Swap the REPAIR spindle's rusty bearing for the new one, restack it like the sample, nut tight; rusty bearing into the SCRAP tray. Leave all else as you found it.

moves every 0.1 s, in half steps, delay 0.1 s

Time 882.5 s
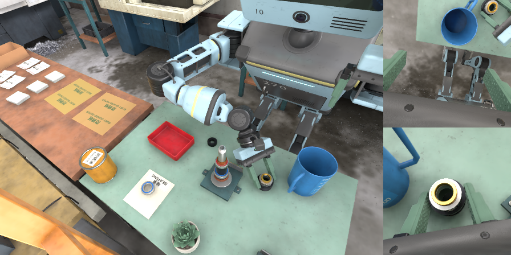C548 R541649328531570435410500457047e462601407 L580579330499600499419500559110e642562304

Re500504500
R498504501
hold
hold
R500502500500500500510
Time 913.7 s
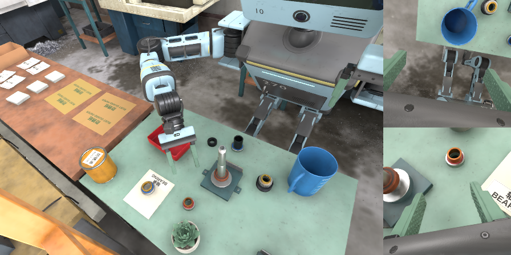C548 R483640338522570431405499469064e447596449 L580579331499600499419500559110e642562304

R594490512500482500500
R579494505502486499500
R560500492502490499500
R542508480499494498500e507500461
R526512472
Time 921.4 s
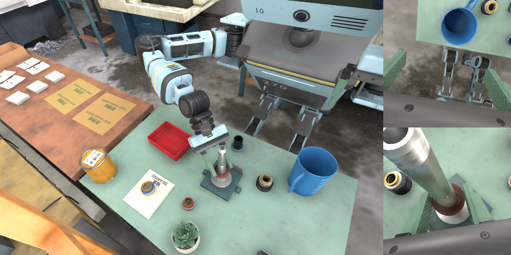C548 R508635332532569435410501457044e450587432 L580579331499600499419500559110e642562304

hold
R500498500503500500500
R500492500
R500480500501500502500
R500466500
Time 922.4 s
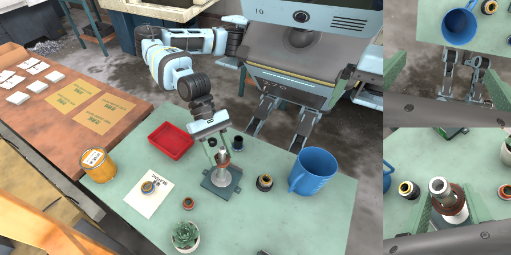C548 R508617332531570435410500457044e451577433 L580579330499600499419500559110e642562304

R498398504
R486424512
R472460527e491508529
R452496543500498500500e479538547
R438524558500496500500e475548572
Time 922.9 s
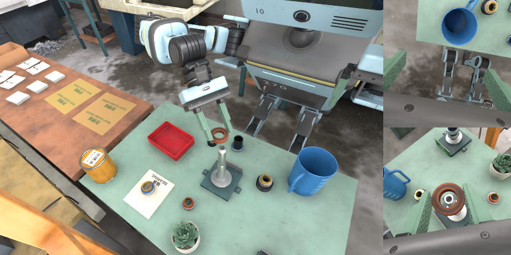C548 R505594335531569435410500457044e452570437 L580579331499600499419500559110e642562304

R435546561500490500500e479548578
R439562560500482500500
R441570559502480499500
R441570559502480499500
R443570558500478500500
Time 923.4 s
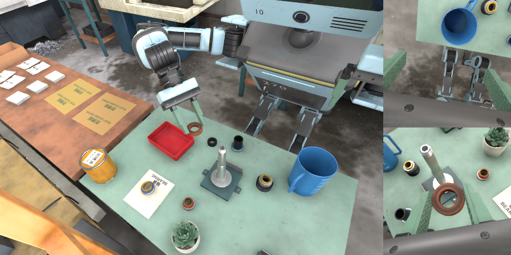C548 R488607351538569439415500447044e447585457 L580579330499600499419500559110e642562304

R444572556500478500500
R443572558500478500500e507526551
R443570558501480502500
R446566555500480503500
R453560548500482500500
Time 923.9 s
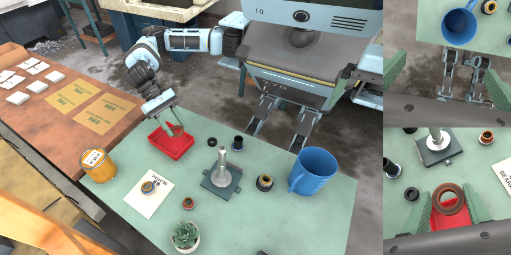C548 R473626367550569448427500431044e449594472 L580579331499600499419500559110e642562304

R465544534500488500500
R479526522500492500500
R490510510
R497502502
hold
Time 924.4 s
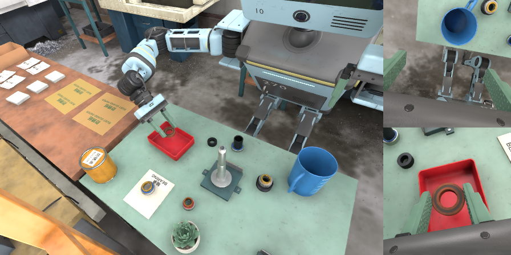C548 R465637375555569453435500424044e450598476 L580579331499600499419500559110e642562304

hold
R500512500
R500524500
R500538500
R500548500
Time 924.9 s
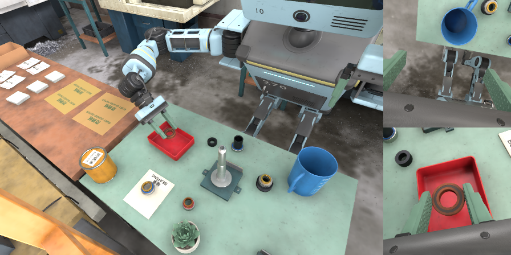C548 R465639375555569453435500424044e450598476 L580579331499600499419500559110e642562304

R500546500
R500534500
R499524498
R500516500
R500508500
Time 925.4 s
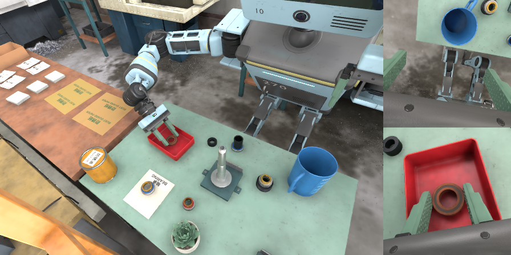C548 R465650375555569453435500424044e450601475 L580579331499600499419500559110e642562304

hold
hold
R500502500500500500510
R500500500
hold
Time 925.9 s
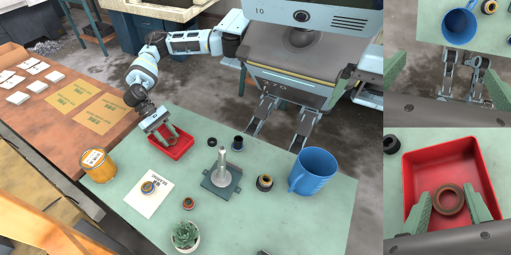C548 R465650375555570453435500424053e450601475 L580579331499600499419500559110e642562304

R500496500
R498488501
R497476502
R494458502500502500500
R489446495500506500511e500480503
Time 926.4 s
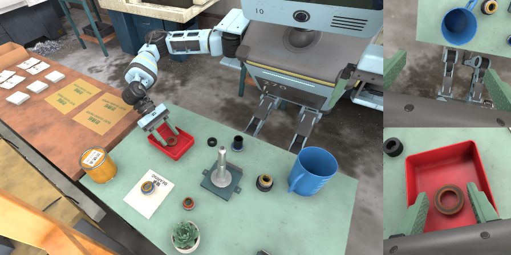C548 R464647376555569453435500424054e450601476 L580579331499600499419500559110e642562304

R480454472500516500500
R475468447500528500500
R469482421500540500500
R461490407500550500500
R460504401500554500500
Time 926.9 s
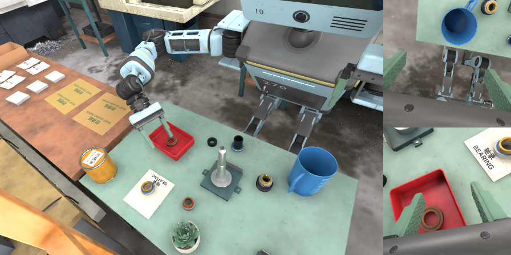C548 R458637362541570441418500443065e448598471 L580579331499600499419500559110e642562304

R459518404500556500500e492490440
R462528412498552501500
R466530424498544501500
R476526448500532500500
R485516469500520500500
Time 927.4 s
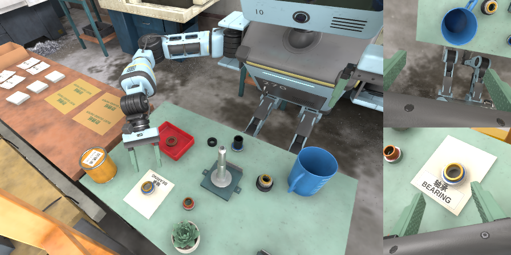C548 R448643339512569429401500484065e447596456 L580579331499600499419500559110e642562304

R492508486498510501500
hold
hold
hold
R502504489
R503510476
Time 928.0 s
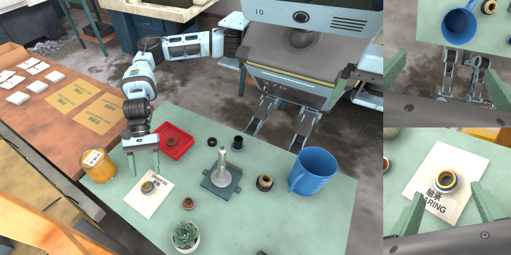C548 R446644337507569428400500491065e447596452 L580579331499600499419500559110e642562304

R505518465
R506524459501500502494
R504524468
R502522482
R500514493
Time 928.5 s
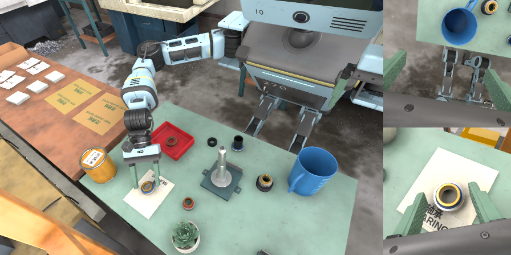C548 R447649328507570428400499490059e447599443 L580579330499600499419500559110e642562304

hold
hold
R500498500500500500491
hold
hold
hold
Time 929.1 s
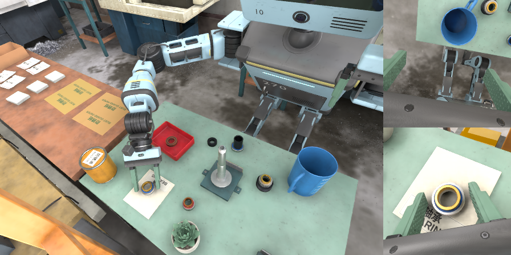C548 R447651327506570428400499490059e448599442 L580579331499600499419500559110e642562304

hold
hold
R500500500500500500496
hold
R500500500500500500496
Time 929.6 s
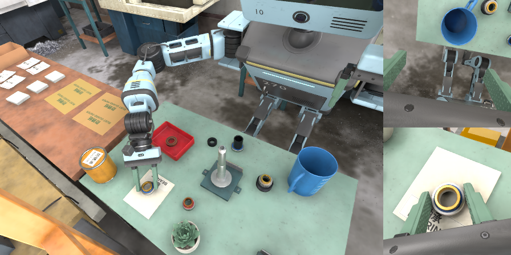C548 R447651327506570428400499490046e447599442 L580579331499600499419500559110e642562304

hold
R500500500500500500490
R500500500500500500490
R500500500500500500490
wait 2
R500494500
R500482500
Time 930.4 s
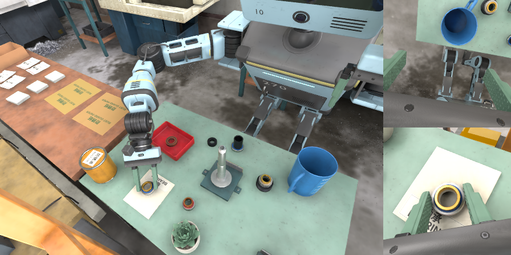C548 R447651327506570428400499491045e447599442 L580579331499600499419500559110e642562304

R503462500
R508448501500498500500e500474503
R524434503500494500500e500468503
R540426504500492500500e500468507
R557428504499488498500e501470504
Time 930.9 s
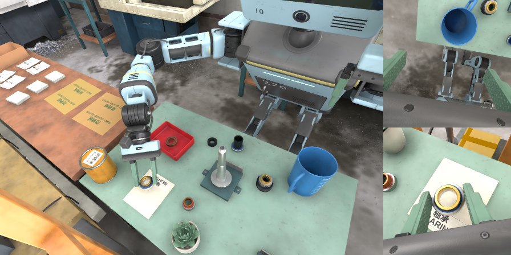C548 R450640327508570429401499489045e447594443 L580579331499600499419500559110e642562304

R567430504499486498500
R573436507500484500500
R575434506500484500500
R572434505500484500500
R572434505500484500500
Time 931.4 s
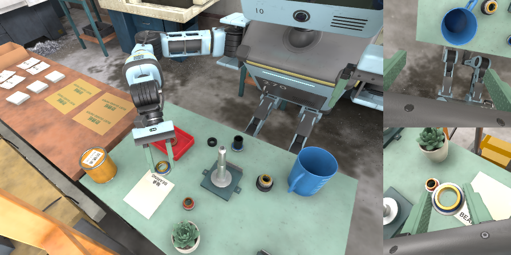C548 R467621329517569430403500476045e448587443 L580579331499600499419500559110e642562304

R573434507500484500500
R573434507500484500500
R572438505500486500500e510464483
R572446505502486499500
R571464506500490500500
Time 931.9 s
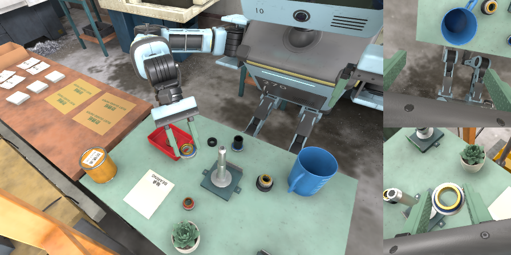C548 R487604330527569433407500462045e450579439 L580579331499600499419500559110e642561304

R569486505500494500500
R562504505500496500500
R552514505
R537514503
R523508501
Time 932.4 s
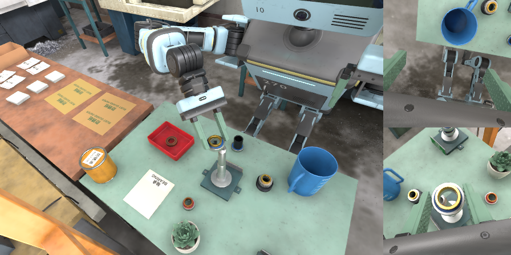C548 R505601332530570435410500457045e452574434 L580579331499600499419500559110e643561304

R510504500
hold
hold
hold
R500508503
R500516503e500502503
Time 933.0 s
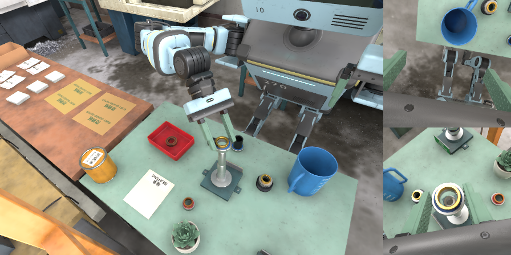C548 R508602332531570435410500457045e452574432 L580579331499600499419500559110e643561304

R500522500e498504504
R500526500e498506501
R500540500
R500554500
R500570500
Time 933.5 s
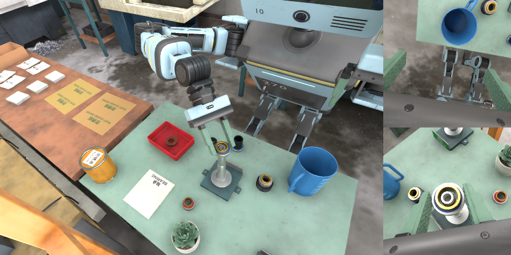C548 R508609332531570435410500457045e452576433 L580579331499600499419500559110e642562304

R500574500
R500574500
R501572502e496526498
R500554500
R500534500
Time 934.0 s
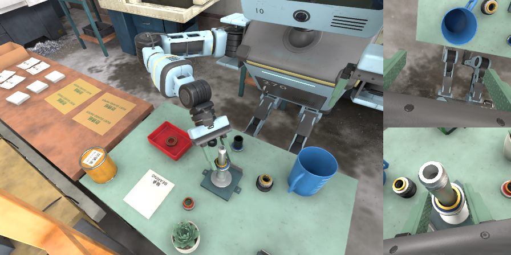C548 R508628332531570435410500457045e450585432 L580579331499600499419500559110e642562304

R500522500
R502518499502500499500
R500516497505500494500
R500520497509500491500
R500516497501500504500
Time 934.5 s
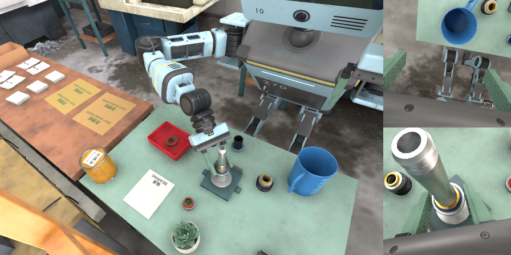C548 R508634332532570436410502457045e450588432 L580579331499600499419500559110e642562304

R500512497493500517500
R500508497499500506500
R500508497508500487500e502498496
R500508497502500496500
R500508497493500515500
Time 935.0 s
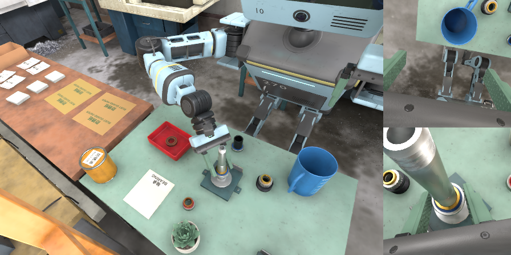C548 R508635332532570437410502457045e450588431 L580579331499600499419500559110e642562304

R500508497500500503500
R500508497508500484500
R500508497502500496500e500498497
R500508497493500515500e503490493
R500508497501500504500e503494493
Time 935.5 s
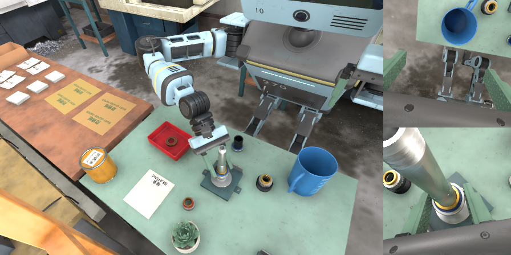C548 R508636332532570436410502457045e450587431 L580579331499600499419500559110e642562304

R500508497510500486500e500504497
R500508497502500496500e502496496
R500508497493500515500
R500508497498500504500
R500506497507500485500
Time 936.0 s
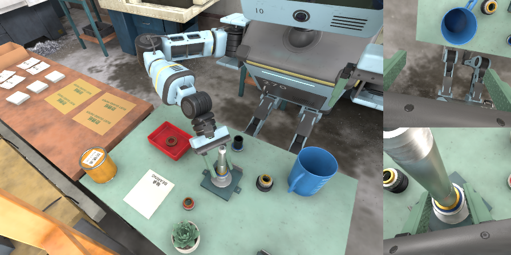C548 R508637332529571435410497457045e451586431 L580579331499600499419500559110e642562304

R500508497502500496500
R500508497493500515500
R500508497500500503500e504492492
R500506497508500484500e502496496
R500506497503500498500
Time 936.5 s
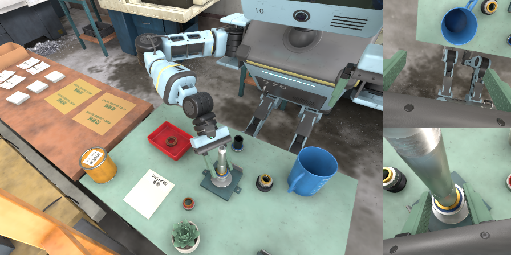C548 R508637332530570435410498457045e451585431 L580579331499600499419500559110e642562304

R500506497493500515500
R500506497498500504500
R500506497507500485500e500500500
R500508497502500496500
R500508497493500515500
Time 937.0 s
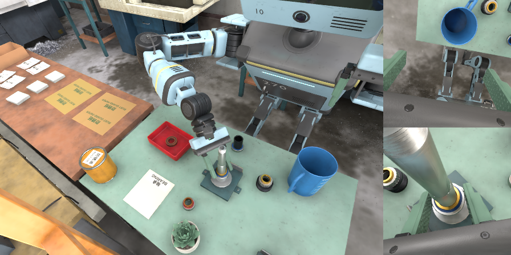C548 R508638332532570437410503457045e451585431 L580579331499600499419500559110e642562304

R500508497501500504500
R500506497510500486500e502494496
R500506497502500496500
R500506497493500515500
R500508497498500504500
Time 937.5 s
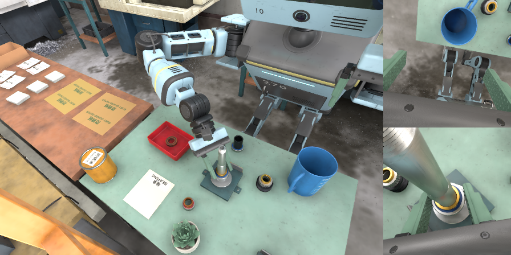C548 R508638332532571437410502457045e451583430 L580579331499600499419500559110e642562304

R500506497507500485500e500498500
R500508497502500496500
R500508497493500515500
R500508497501502504500e504490492
R500506497510502486500e502494496
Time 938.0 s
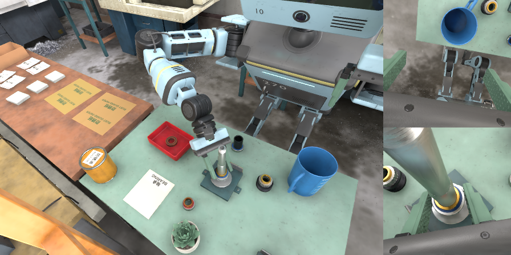C548 R508639332529570435410497457045e451582430 L580579331499600499419500559110e642562304

R500506497502500496500
R500506497493500515500e504492492
R500506497498500504500
R500506497508500484500
R500506497505500489500e500496500
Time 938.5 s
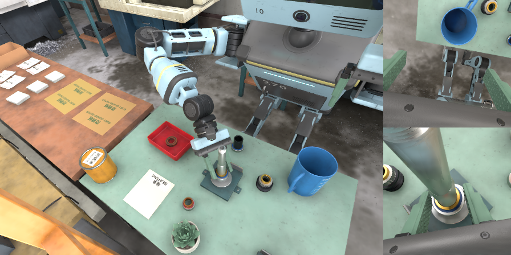C548 R508640332529571435410498457045e452580429 L580579331499600499419500559110e642562304

R500506497496500505500
hold
R500506497500500503500
hold
hold
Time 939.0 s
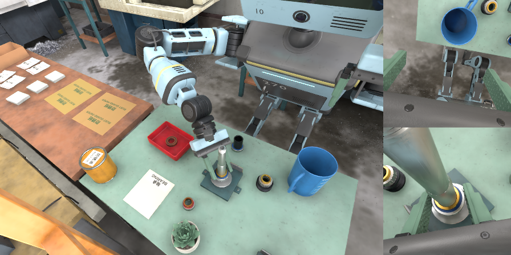C548 R508640332531570436410500457045e452579429 L580579331499600499419500559110e642562304

R500514497505500494500
R500522497506500491500e499508496
R500522497498500504500e503502490
R500520497493500517500e505496489
R500520497502500503500
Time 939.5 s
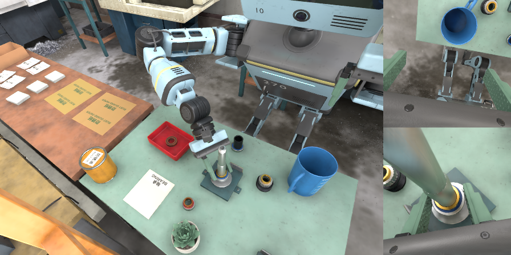C548 R508641332531569435410501457045e452579429 L580579331499600499419500559110e642562304

R499520498511500488500
R499520498504500499500e506490488
R500520497498502514500
R500520497502502503500e500508490
R499520498511500488500e498516494
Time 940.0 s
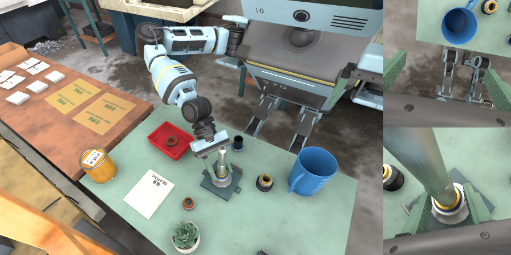C548 R508641332530569434410498457045e453576428 L581579331499600499419500559110e642562304

R499520498506500498500e499510491
R500520500498500514500e502506489
R500520500502500503500e504502488
R499522498511500488500e505496489 Le501496502
R499522498504500499500e502504489
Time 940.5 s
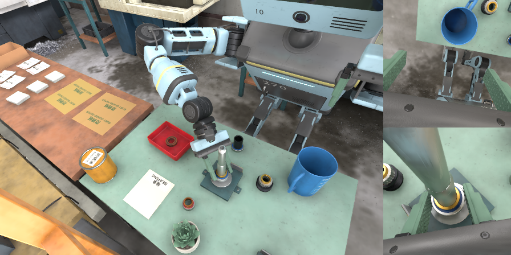C548 R508641332531569435410499457045e453577428 L581579331499600499419500559110e642562304

R500522500497502517500e499520491 Le500500500
R500522500502502503500
R499522498512500486500
R499522498510500493500
R499520498503502505500e505494489
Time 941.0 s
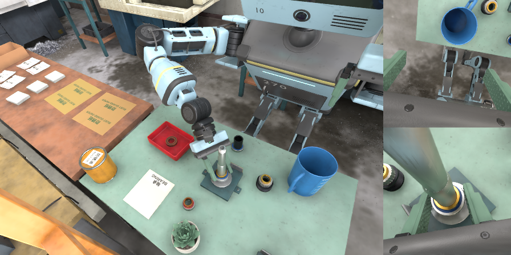C548 R508642332533569436410502456045e453578428 L581579331499600499419500559110e643561304

R499520498500502507500e503498490
Re503500490
hold
hold
R500510500501500502500
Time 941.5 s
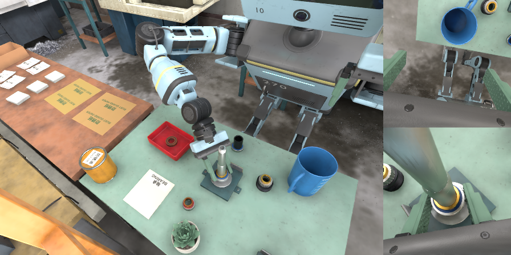C548 R508642332531569435410500457044e453576428 L580578331499600499419500559110e643561304

R500502500500500500514
hold
R499496498
hold
R498498501
